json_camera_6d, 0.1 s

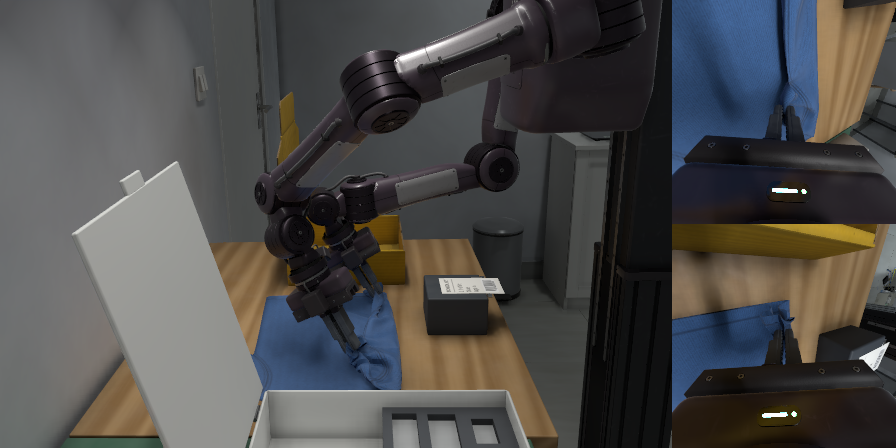R 79 135 1335, 51 82 26, 86 -50 -13, 4. L 23 202 1094, 48 87 10, 81 -40 -42, 6. Base. Camera 554, -3 -96 -29
{"right": {"position": [0.079, 0.135, 1.335], "rotation": [-0.026, -0.288, 0.957, 0.857, -0.499, -0.127], "gripper": 0.004}, "left": {"position": [0.023, 0.202, 1.094], "rotation": [0.320, -0.287, 0.903, 0.814, -0.404, -0.417], "gripper": 0.006}, "base": [0.000, 0.000, 0.000]}

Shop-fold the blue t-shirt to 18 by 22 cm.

{"right": {"position": [0.078, 0.137, 1.335], "rotation": [-0.026, -0.285, 0.958, 0.847, -0.516, -0.130], "gripper": 0.000}, "left": {"position": [0.021, 0.209, 1.096], "rotation": [0.345, -0.284, 0.895, 0.800, -0.409, -0.438], "gripper": 0.004}, "base": [0.000, 0.000, 0.000]}
